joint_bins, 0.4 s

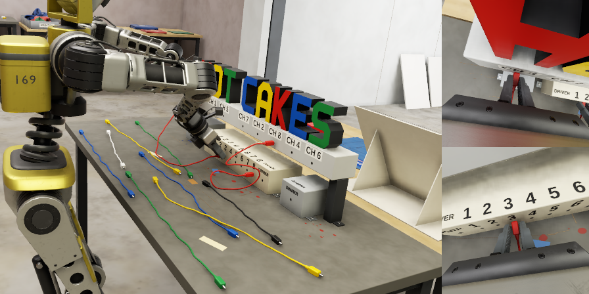R joints 84 -10 -121 71 -134 60 -78, 531 107 42, 67 6 -74, 10 -100 0, 20. L joints 98 69 -109 96 -108 54 -140, 541 392 153, 51 4 -86, 9 -100 0, 12. Torso joints 444. Base. Camera -96 -1274 557, 39 87 -31, 92 -39 8

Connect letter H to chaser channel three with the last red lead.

129 128 144 107 183 126 74 46 128 128 128 128 128 128 128 0 128 128 128 128
